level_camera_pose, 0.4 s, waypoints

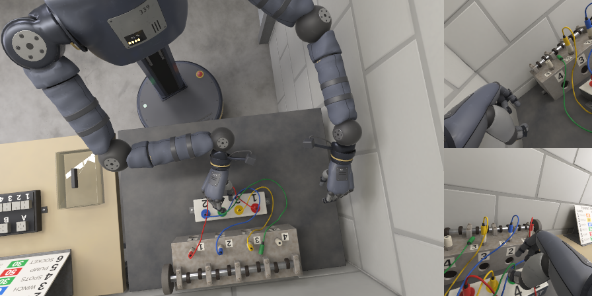R 15 899 -74, 30 79 -54, -52 -34 -78, 16, tips 15 26 124, 15 68 126, 6 44 73, -10 40 66, -22 39 60. L 323 890 -34, -2 94 -34, -2 34 94, 22, tips 14 -21 124, 16 -73 126, 6 -44 74, -10 -41 66, -21 -39 60. Base. Camera 1056, 0 99 12, 100 0 0
R504725232530579446448466422016t500500500i500500500m500500500r500500500l500500500 L581722241498594466498534594022t500500500i500500500m500500500r500500500l500500500 B500500500

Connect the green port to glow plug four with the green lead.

R511722229521582447487449415015t500501499m500499501 L584724255534589471521523595023t499500500r500500499
